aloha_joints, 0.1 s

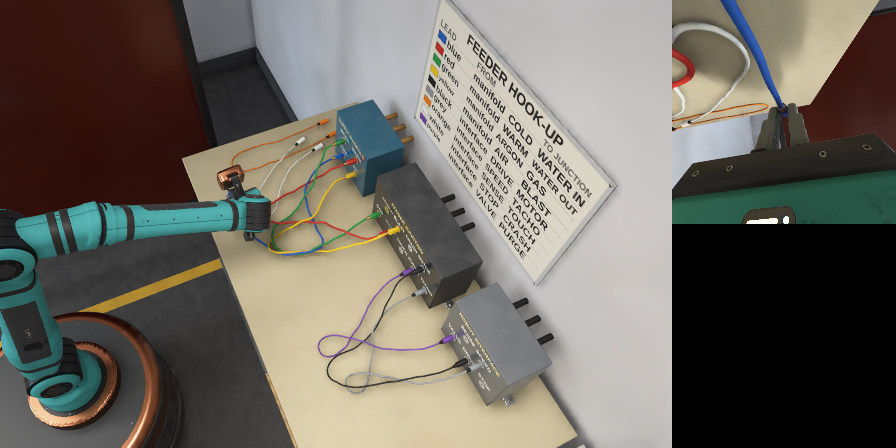R joints 12 9 109 52 76 -114, 714 37 63, 10 76 -64, -99 14 0, 13. Camera 374 -826 1352, 34 40 -85, 79 -62 3
[0.208, 0.149, 1.897, 0.910, 1.322, -1.986, 0.12]

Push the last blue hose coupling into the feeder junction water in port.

[0.265, 0.096, 1.852, 0.953, 1.169, -1.747, 0.00]
